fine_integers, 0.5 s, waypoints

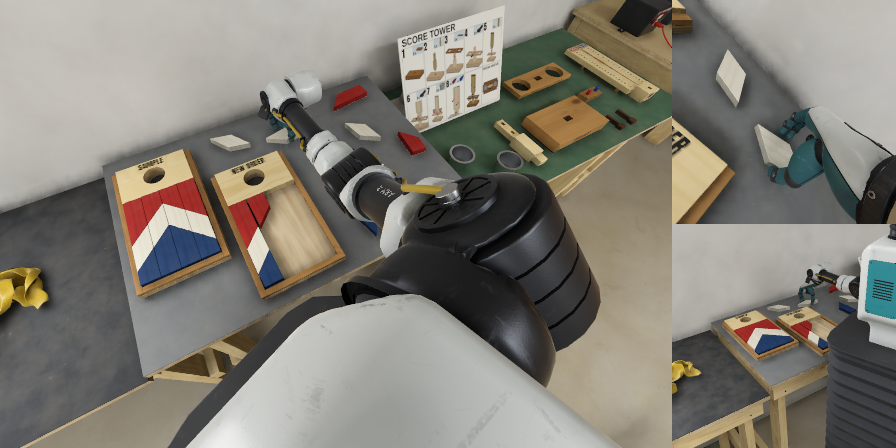R 606 -457 26, 0 0 -100, 99 -14 0, 54, tips 15 13 124, 23 81 125, 6 81 125, -10 41 66, -22 39 59. Base. Head -48 60. Camera 39 -55 667, 33 -37 -87, -74 -67 0
60616,-45739,2584,23724,20585,18,5351,1491,1260,12419,2337,8106,12537,632,8115,12518,-968,4052,6579,-2153,3871,5911,0,0,0,-8380,10481

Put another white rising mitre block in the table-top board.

60585,-45708,2019,23716,20567,27,4544,1501,1871,12420,2339,7513,12536,631,7532,12519,-968,3952,6580,-2143,3948,5890,0,-5,-3,-8373,10479
